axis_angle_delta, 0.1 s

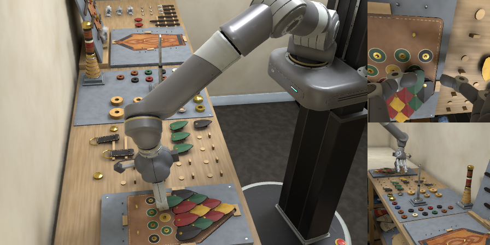R 623 187 40, -18 -7 -98, -22 -97 11, 40, tips 0 -33 158, 30 124 158, 0 30 160, -30 121 160. Base. Camera 864 953 861, -30 -75 -59, -93 36 2

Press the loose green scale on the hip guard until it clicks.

position: 0.0 -0.3 -1.1; rotation: -0.93 0.33 0.17 0.5; gripper: 4.1; thumb: 0.0 -0.1 0.0; index: 0.0 0.0 0.0; middle: 0.0 0.0 0.0; ring: 0.0 0.4 -0.4
base: 0.0 0.0 0.0
